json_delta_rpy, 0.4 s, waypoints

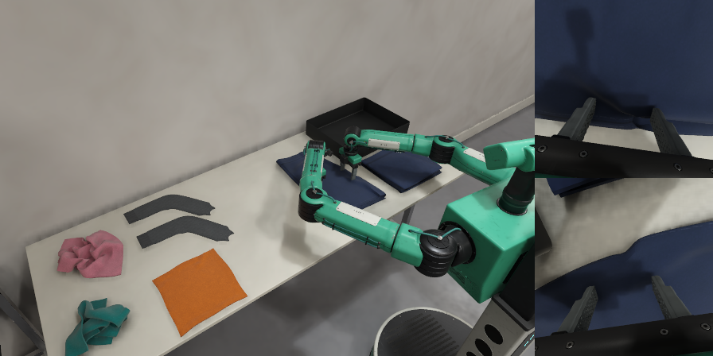R 734 67 884, -1 0 -100, -100 -5 1, 71. L 728 260 888, 0 0 -100, -100 -6 0, 72. Base. Camera -352 970 2039, 69 -31 -65, -43 -90 -3

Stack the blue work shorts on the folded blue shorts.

{"right": {"position": {"x": -0.1, "y": -0.4, "z": -16.6}, "rotation": {"roll": -0.3, "pitch": -0.1, "yaw": -0.1}, "grip": 0.66}, "left": {"position": {"x": 0.0, "y": -0.1, "z": -16.8}, "rotation": {"roll": 0.0, "pitch": -0.1, "yaw": 0.2}}, "base": {"forward": -0.1, "left": 0.1, "turn_left": 0.0}}
